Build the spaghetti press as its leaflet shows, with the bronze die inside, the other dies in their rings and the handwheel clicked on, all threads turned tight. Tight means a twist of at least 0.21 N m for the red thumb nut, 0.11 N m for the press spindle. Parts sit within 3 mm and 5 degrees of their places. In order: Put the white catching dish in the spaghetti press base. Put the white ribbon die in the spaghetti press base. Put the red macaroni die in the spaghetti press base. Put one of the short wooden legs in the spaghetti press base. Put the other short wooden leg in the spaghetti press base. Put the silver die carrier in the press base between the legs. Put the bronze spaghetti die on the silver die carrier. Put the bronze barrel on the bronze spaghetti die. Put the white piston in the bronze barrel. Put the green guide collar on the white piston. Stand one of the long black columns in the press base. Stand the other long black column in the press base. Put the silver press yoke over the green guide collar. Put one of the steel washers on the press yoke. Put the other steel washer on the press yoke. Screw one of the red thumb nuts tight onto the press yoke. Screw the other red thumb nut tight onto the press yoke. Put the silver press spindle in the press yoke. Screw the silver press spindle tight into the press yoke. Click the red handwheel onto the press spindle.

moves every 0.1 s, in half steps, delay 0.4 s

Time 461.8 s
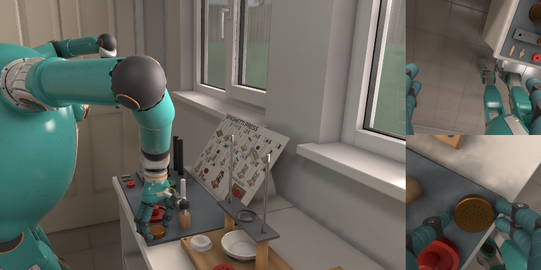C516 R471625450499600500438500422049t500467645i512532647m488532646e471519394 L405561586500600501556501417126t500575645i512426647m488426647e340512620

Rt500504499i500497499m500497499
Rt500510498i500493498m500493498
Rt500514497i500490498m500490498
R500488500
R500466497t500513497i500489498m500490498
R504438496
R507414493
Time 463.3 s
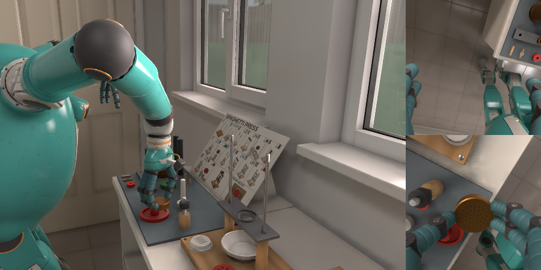C516 R476598446500600501437500422040t500471645i512528647m488528646e456503382 L405561586500600501556501417126t500575645i512426647m488426647e340512620

R572450442
R570454446
R572462457
R572472474
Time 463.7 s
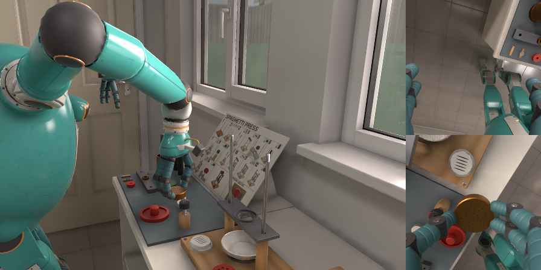C516 R489586434500600501437500422040t500471645i512528647m488528646e448499378 L405561586500600501556501417126t500575645i512426647m488426647e340512620

R570482496
R570490514
R566504527
R555518530
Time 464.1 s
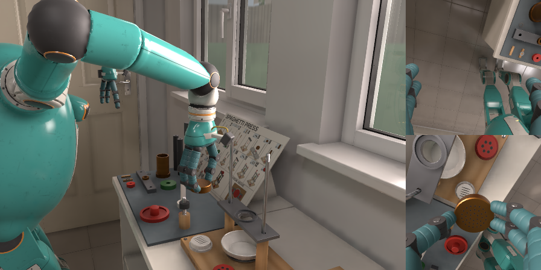C516 R503577423500600501437501422040t500471645i512528647m488528646e449499379 L405561586500600501556501417126t500575645i512426647m488426647e340512620

R536534527499500499500
R516550523
R499556517e518508516
R491550511
